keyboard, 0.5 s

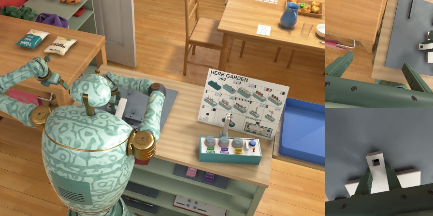R -252 1368 1334, 0 100 0, 12 0 99, 29. L -531 1164 1296, 14 90 41, 95 -1 -30, 110. Base. Camera 1391, 1 72 70, 100 -2 0

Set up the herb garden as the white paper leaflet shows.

R> d28 r60 s14 e5 x29
